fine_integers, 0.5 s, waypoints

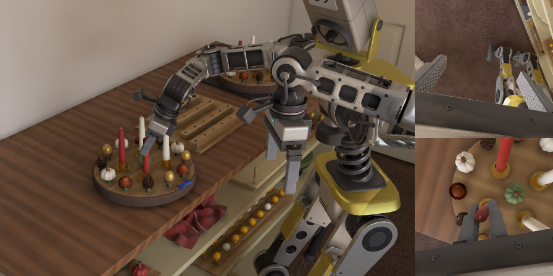R 517 -140 137, 41 -10 -91, -25 -97 0, 16. L 296 341 356, 0 0 -100, 0 -100 0, 110. Base. Camera 608 1184 914, -17 -86 -49, -98 18 3
51732,-14025,13657,29933,-3868,6660,1558,29570,34104,35574,31416,-2,-1,11000,0,0,0

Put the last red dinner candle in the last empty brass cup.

51728,-14022,13432,29923,-3868,6662,3158,29561,34106,35575,31417,-2,-1,11000,-1,-3,1
